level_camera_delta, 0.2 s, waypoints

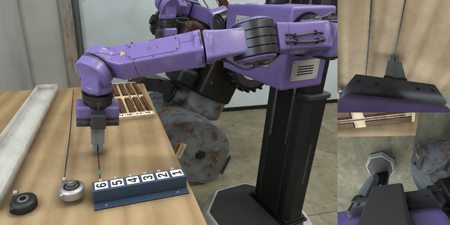R -6 241 1173, 0 100 0, -37 0 93, 94. L -177 348 627, -12 99 12, 96 9 26, 2. Camera 367, 0 38 93, 100 0 0

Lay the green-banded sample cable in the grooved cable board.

R500500501 L494480521506500501499
